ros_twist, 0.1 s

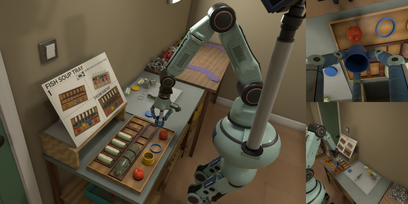R 363 128 125, 1 -1 -100, 66 75 0, 47, tips 0 -32 146, 27 16 146, -27 15 146. Base. Camera 90 1057 885, 27 -78 -56, -91 -40 11

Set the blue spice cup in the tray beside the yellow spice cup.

twist: {linear: {x: -0.085, y: 0.250, z: -0.043}, angular: {x: 0.00, y: 0.00, z: 0.00}}
gripper: {position: 0.032}
thumb: {thumb_x: 0.000, thumb_y: 0.000, thumb_z: 0.000}
index: {index_x: 0.000, index_y: 0.000, index_z: 0.000}
middle: {middle_x: 0.000, middle_y: 0.000, middle_z: 0.000}
cmd_vel: {linear: {x: 0.000, y: 0.000}, angular: {z: 0.00}}
